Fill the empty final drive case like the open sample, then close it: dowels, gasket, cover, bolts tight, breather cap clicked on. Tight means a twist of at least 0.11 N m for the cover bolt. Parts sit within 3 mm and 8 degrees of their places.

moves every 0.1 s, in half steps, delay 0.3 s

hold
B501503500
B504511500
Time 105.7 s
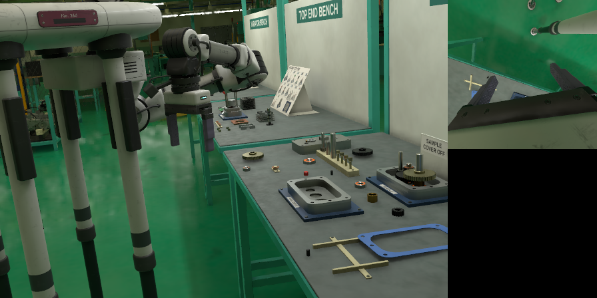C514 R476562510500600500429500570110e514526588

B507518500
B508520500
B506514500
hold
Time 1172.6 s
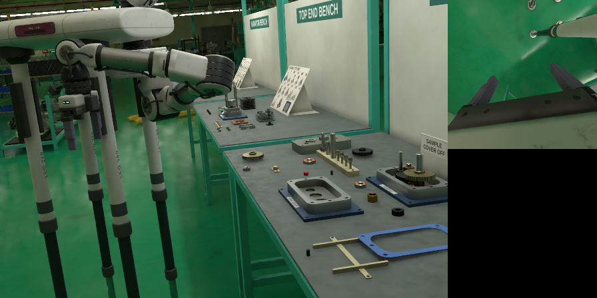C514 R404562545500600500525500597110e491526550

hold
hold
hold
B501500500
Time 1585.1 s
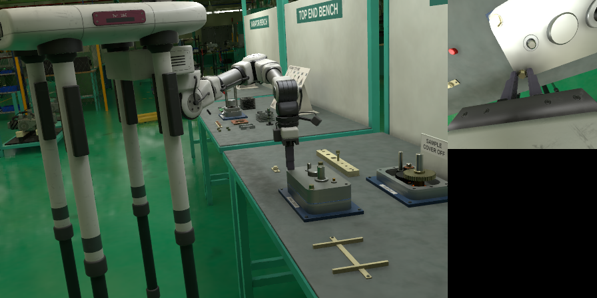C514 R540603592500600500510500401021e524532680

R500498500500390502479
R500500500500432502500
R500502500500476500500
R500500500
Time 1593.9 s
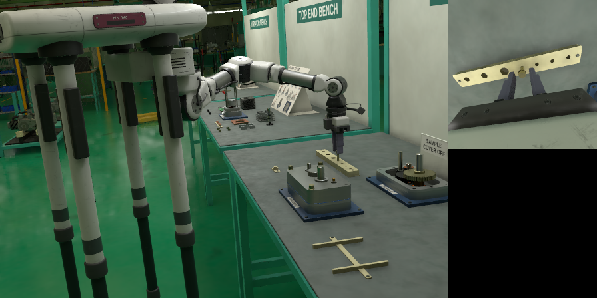C514 R590610655500600500516500401028e510534692

hold
hold
hold
hold
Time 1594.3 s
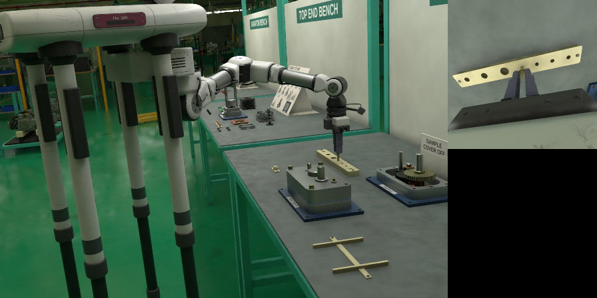C514 R590610655500600500516500401012e510534692

R500474500
R499450496
R493444468500494500500
R489454437500488500500
R484468416502486500500
R482478405500484500500
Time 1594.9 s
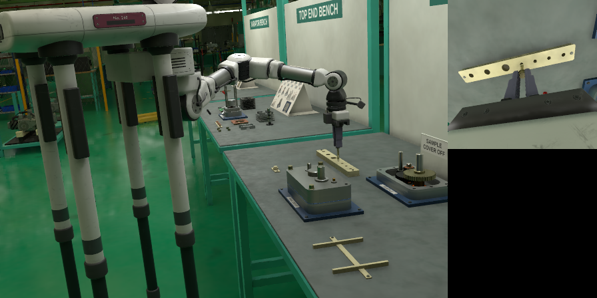C514 R590604654500600500517500401012e509531691

R481482399500484500500
R481484401500484500500
R483486401500484500500e535490466
R483486401498482502500e538508468
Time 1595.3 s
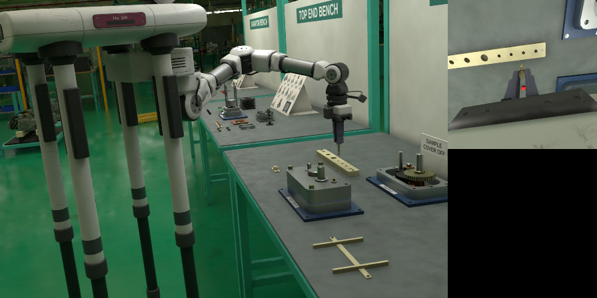C514 R587597635500600500528500404012e512525687

R481484399498482502500e543518465
R481484401500484500500e542506457
R483484401500484500500
R483484401500484500500
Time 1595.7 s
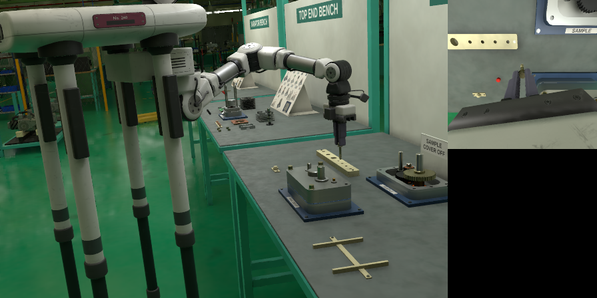C514 R583594614500600500540500408012e520523679

R483484401500484500500
R483484401498482500500e543512443
R481484399498482500500e543520441
R481484401500484500500e537504431
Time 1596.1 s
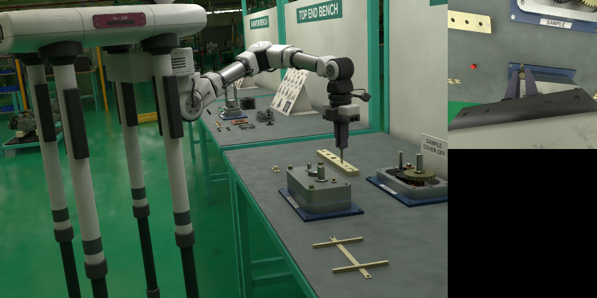C514 R579590592500600501550500414012e529522668

R481484401500484500500
R483484401500484500500
R483488403500484500500
R484498410498484500500
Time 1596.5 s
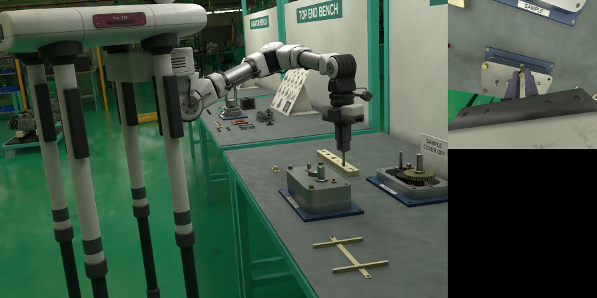C514 R575586567500600500563500422012e540522650

R489520439498490500500
R495536471500496500500
R499528492500498500500
R500510498
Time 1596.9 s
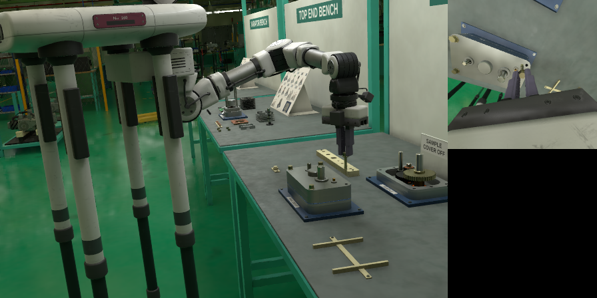C514 R572587549500600500570500429012e544522635

hold
hold
R500500500
hold
hold
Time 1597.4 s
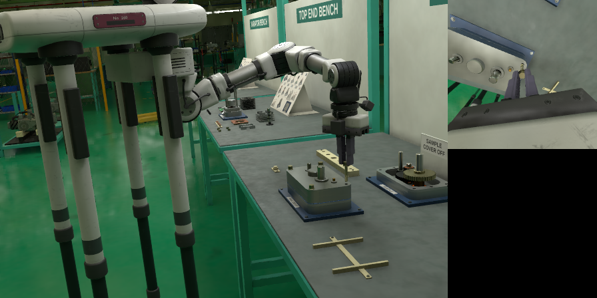C514 R572590548500600500571500430012e545523634

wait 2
R498502498
R497504495
R499506496
R500508500
R500512500
R500514500
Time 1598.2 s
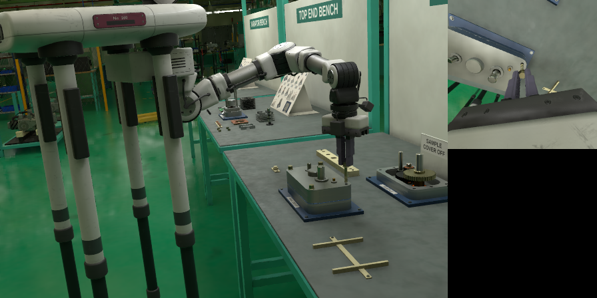C514 R572591547500600500571500430012e545524633

R500522500
R500528500
R498532500
R498530500
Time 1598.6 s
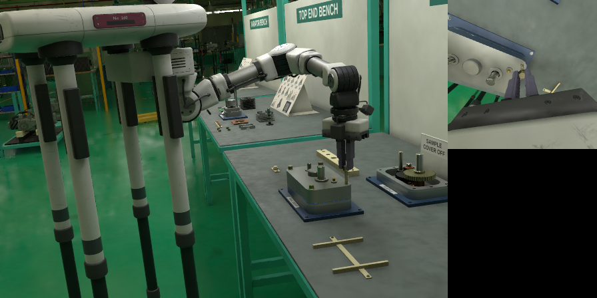C514 R572594547500600500571500430012e546525633

R500526500
R500518500
R500508500
hold
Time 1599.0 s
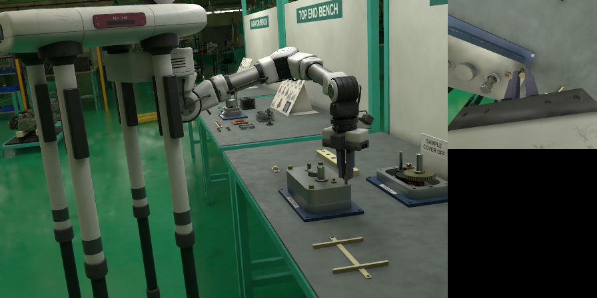C514 R572600547500600500571500430012e546527633

hold
R500500500500548500500
R500500500500596500500
R500500500500614500500
R498500500500614500500
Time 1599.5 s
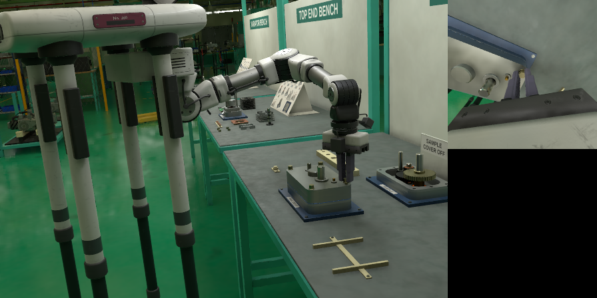C514 R572602547500600500571500430012e547529633

R498500500500614500500
R498500500500616500500
R498500500500616500500
R498500500500616500500
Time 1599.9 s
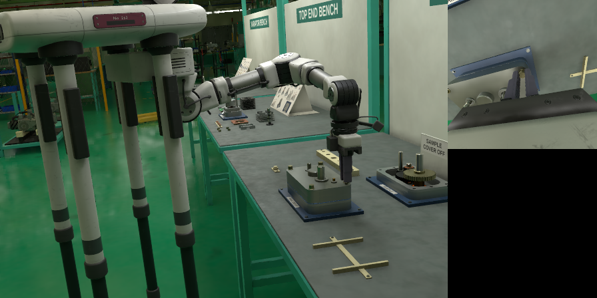C514 R572602547500600500501500400012e548532634

R498500500500616500500
R498500500500614500500
R498500500500614500500
R498500500500616500500
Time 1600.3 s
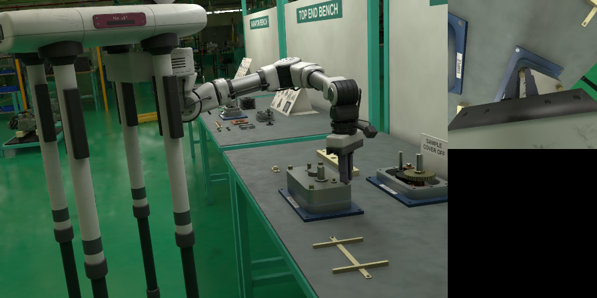C514 R572602547500600500418500443012e548536635

R498500500500616500500
R498500500500616500500
R498500500500616500500
R498500500500616500500
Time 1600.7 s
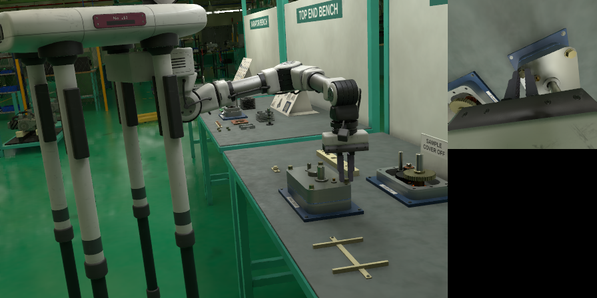C514 R572602547500600500403500525012e549539635

R498500500500614500500
R498500500500614500500
R498500500500616500500
R498500500500616500500
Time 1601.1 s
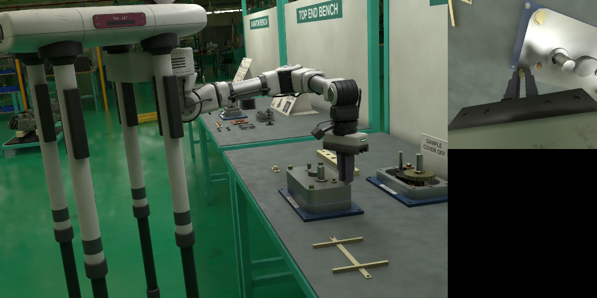C514 R572602547500600500456500590012e549542635

R498500500500616498500
R500500500500608498510e502516500
R500500500500568500509
hold
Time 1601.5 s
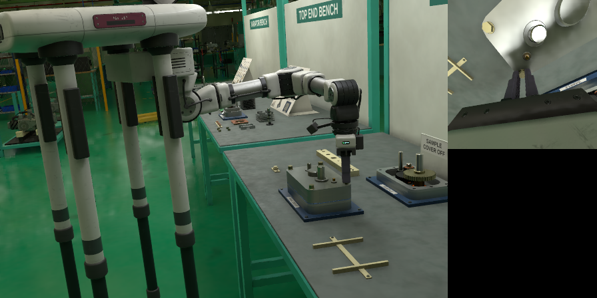C514 R572602547500600500529500596012e549543635

hold
hold
hold
R500500500500492500500
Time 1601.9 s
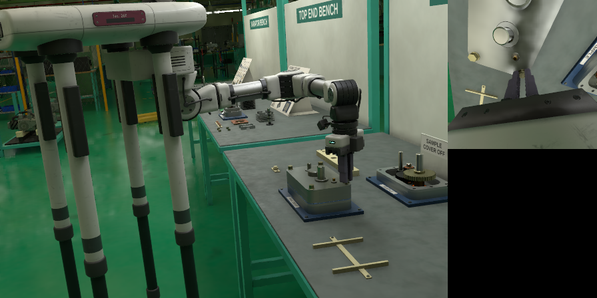C514 R572602547500600500573500568012e549545635

R500500500500452500500
R500500500500408500500
R500500500500388500500
R498500500500384502500
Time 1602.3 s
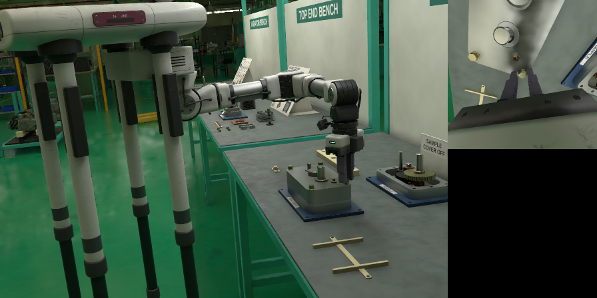C514 R572602547500600500571500570021e549545635

R500500500500384502500
R500500500500384500500
R500500500500384500500
R500500500500384500500
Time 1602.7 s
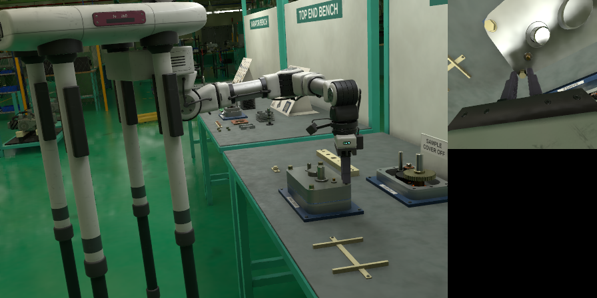C514 R571602547500600500492500600021e549543635

R500500500500382500500
R500500500500382500500
R500498500498384500500
R500500500498384500500
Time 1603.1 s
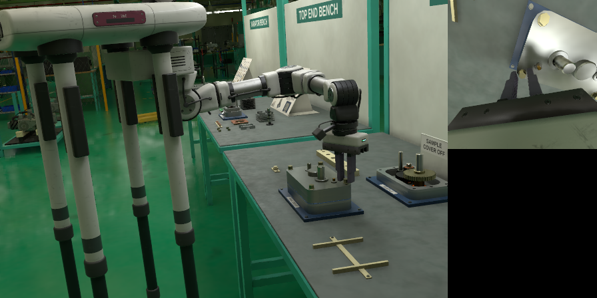C514 R572602547500600500426500567021e549541635

R500500500500384502500
R500500500500384502500
R500500500500384500500
R500500500500384500500
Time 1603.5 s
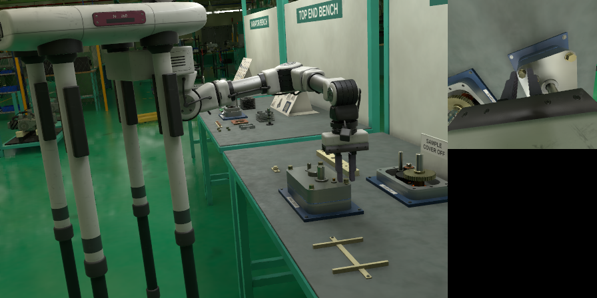C514 R572602547500600500403500475021e549538635

R500500500500382500500
R500500500500382500500
R500500500500384500500
R500500502500384500500
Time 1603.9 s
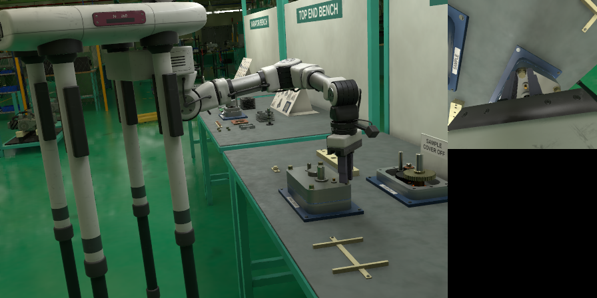C514 R572602547500600500457500410021e548535634

R500500500500384500500
R500500500500384500500
R500500500500384502500
R500498500500392500479
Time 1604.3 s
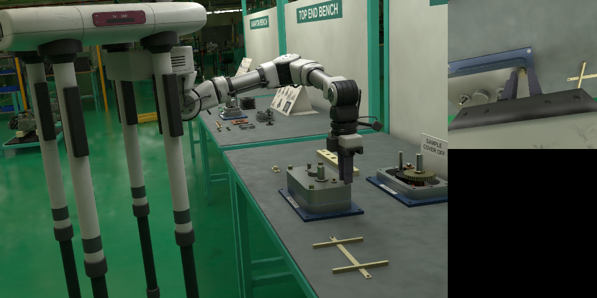C514 R572602547500600500531500405021e548532634

R500500500500432500500
R500500500500474500500
hold
hold
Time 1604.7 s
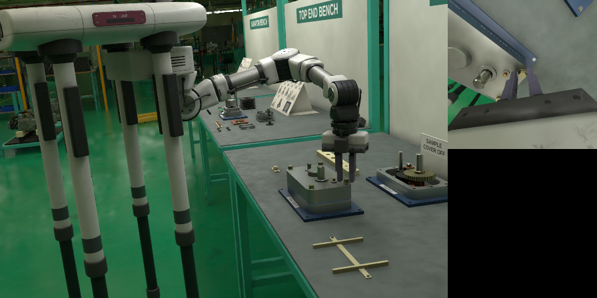C514 R572602547500600500594500467021e547527633

hold
hold
hold
hold
hold
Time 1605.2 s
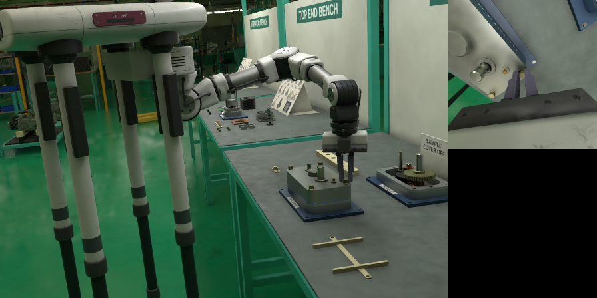C514 R572602547500600500596500472012e547527633

R498498500
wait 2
R498498500500550500500
R498498502500598500500
R498498502500616500500
R500498502500616500500
R500498502500618500500
R500498502500618500500
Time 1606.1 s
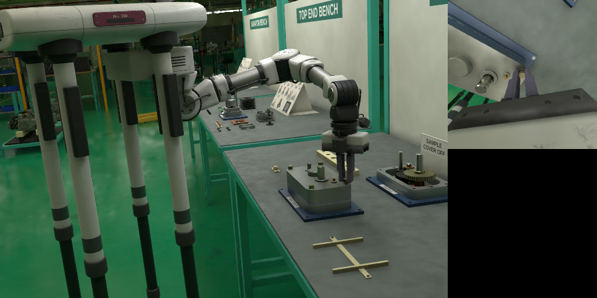C514 R572602547500600500566500424012e547530634

R500498500500618500500
R500498500500618500500
R500498500500616500500
R502498500500616500500
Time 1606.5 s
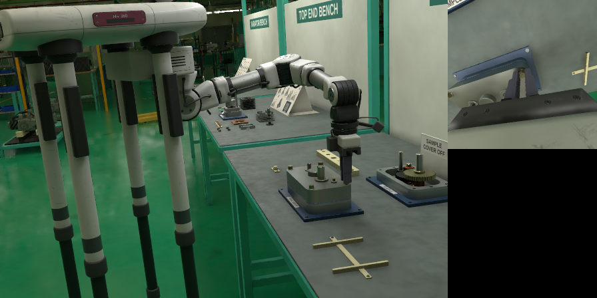C514 R572602547500600500484500401012e548534634

R502498500500616498500
R502498500500616498500
R502498500500616500500
R502498498500616500500
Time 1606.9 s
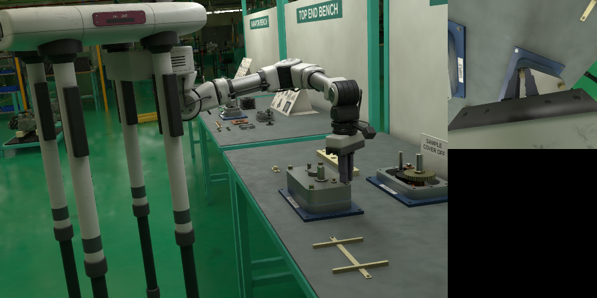C514 R572602547500600500414500449012e548537634

R502498498500616500500
R500498498500618500500
R500498498498618498500
R500498498498616500500
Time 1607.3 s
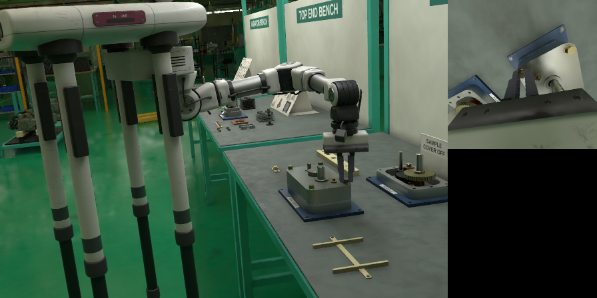C514 R572602547500600500405499533012e549539635

R500498498500616500500
R500498498500616498500
R500498498500618498500
R500498498500618500500e502516498
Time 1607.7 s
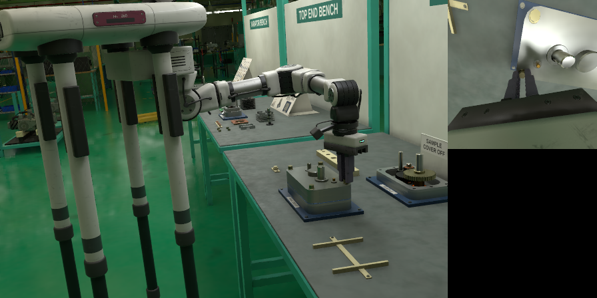C514 R572602547500600500454500589012e549541635

R498498498500616500500
R498498498498608500510
R498498498498568500509
R498498498500526500500
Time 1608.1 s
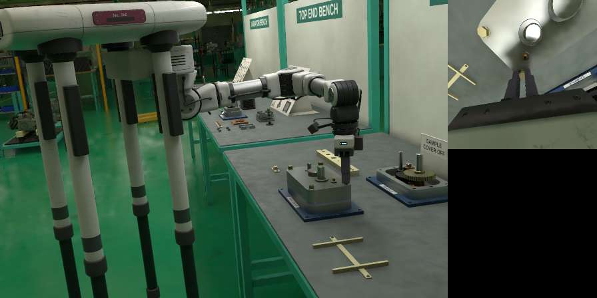C514 R572602547500600500539500592012e549543635

hold
R500500500500492500500
R500500500500450500500
R500500500500408500500
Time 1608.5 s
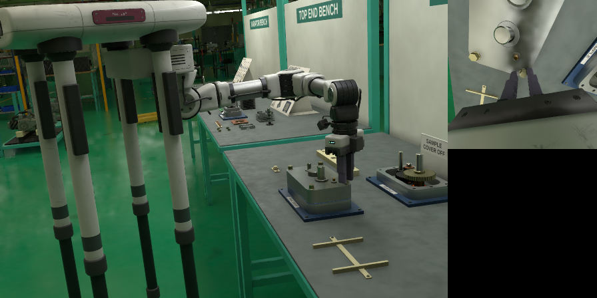C514 R571602547500600500573500568021e549544635

R500502500500388500500
R502502502500384500500
R502500502500382500500
R500500500500382500500
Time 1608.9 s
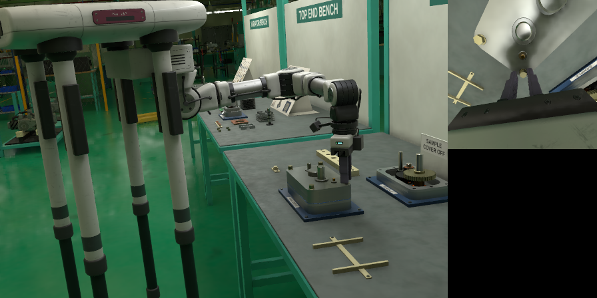C514 R571602547500600500535500594021e549543635

R500500500498384500500
R500500500498384500500
R500500500500384502500
R500500500500384502500
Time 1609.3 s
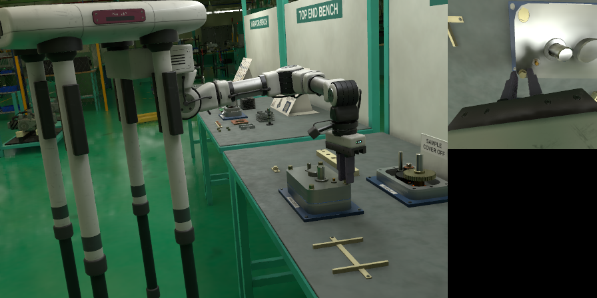C514 R572602547500600500451500587021e549541635

R500500500500384500500
R500500500500384500500
R500498500500382500500
R500500500500382500500
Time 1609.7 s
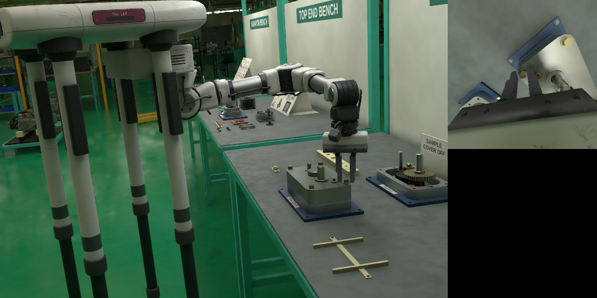C514 R572602547500600500400500508021e549539635

R500500500500384500500
R500500500500384500500
R500500500500384500500
R500500500500384500500
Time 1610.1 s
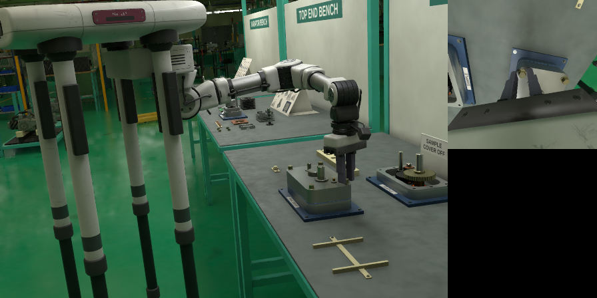C514 R572602547500600500423500436021e549537634

R500500500500384500500
R500500500500384500500
R500500500500384500500
R500498500500382500500
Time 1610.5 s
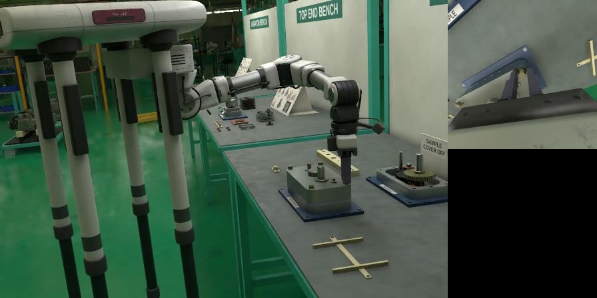C514 R572602547500600500510500400021e548533634

R500500500500382500500
R500500500500392500479
R500500500500432500500
hold
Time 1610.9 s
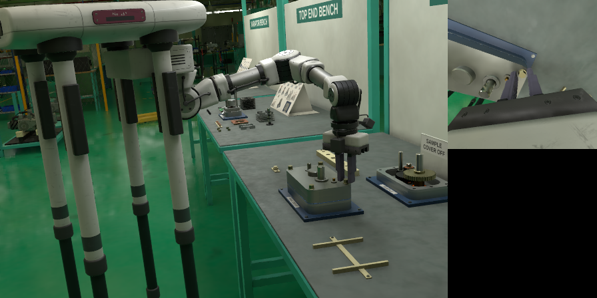C514 R572602547500600500583500444021e547529633

hold
R500500500500500500500
hold
hold
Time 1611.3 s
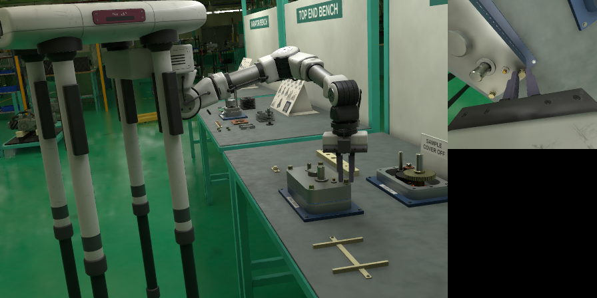C514 R572602547500600500596500471013e547527633

hold
R500500500500548500500
R500500500500598500500
R500500500500616500500
R500500500500616500500
R500500500500616500500
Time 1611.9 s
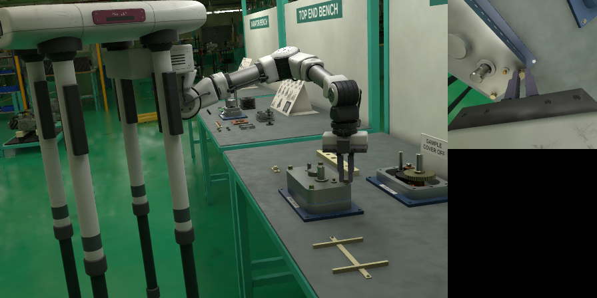C514 R572602547500600500586500449012e547529633

R500500500500616500500
R500500500500616500500
R500500500500616500500
R500500500500616500500
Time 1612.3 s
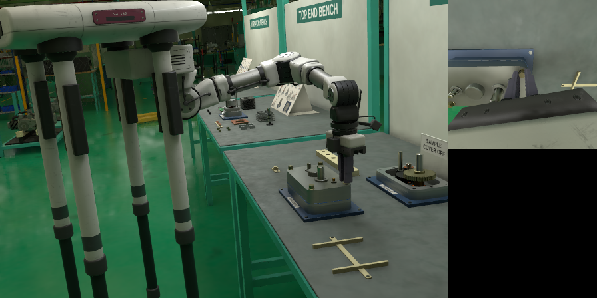C514 R572602547500600500516500401012e548532634

R500500500500616500500
R500500498500618500500
R500500498500618500500
R500500498498616500500
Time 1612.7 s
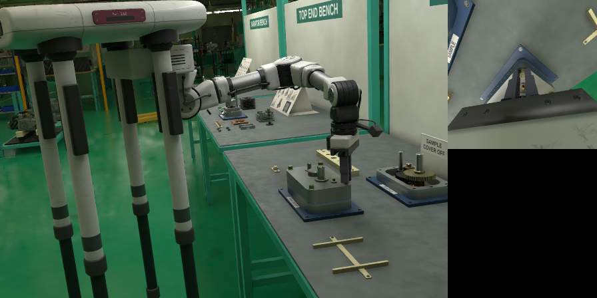C514 R572602547500600500435500424012e548535634

R500500498498616500500
R500500498500616500500
R500500498500616500500
R500500498500618500500
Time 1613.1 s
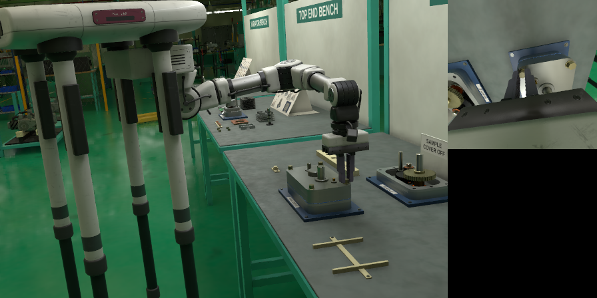C514 R572602548500600500401500490012e549537635

R500500498500618500500
R500500498498616500500
R498500498498616500500
R498500498500616500500
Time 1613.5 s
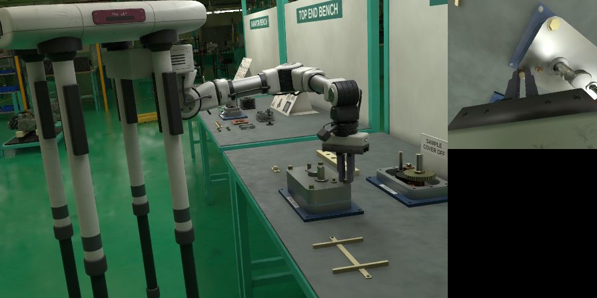C514 R572602547500600500428500570012e549539635

R498500500500616500500
R500500500500618500500
R500500500500610500510
R500500500500568500509
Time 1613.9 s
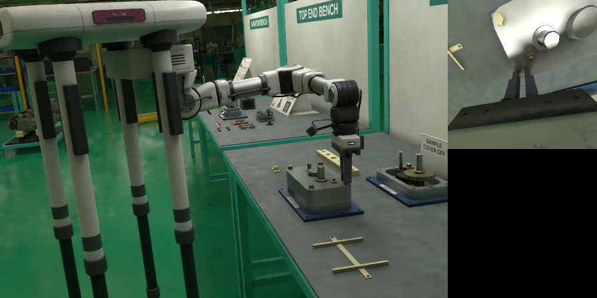C514 R572602547500600500518500598012e549542635

R500500500500524500500
hold
hold
hold
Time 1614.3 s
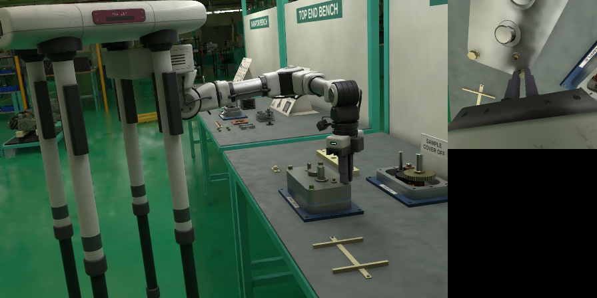C514 R572602547500600500572500570012e549542635

R500500500500492500500
R500500500500452500500e500502502
R500500500500408500500
R500500500500388500500
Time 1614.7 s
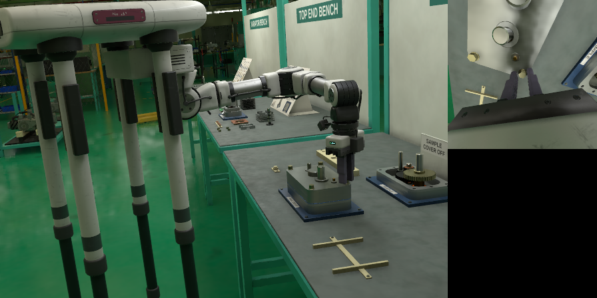C514 R572602547500600500573500569021e549542635

R500500500500384500500
R498500500500384500500
R498500500500384500500
R500500500500384500500e500498500
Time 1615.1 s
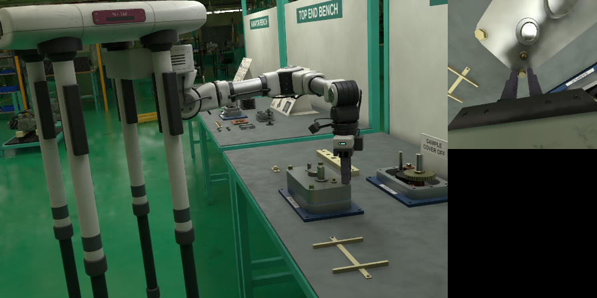C514 R572602547500600500525500597021e549542635

R502500500498382500500
R502500500498382500500
R500500500500384500500
R500500500500384502500
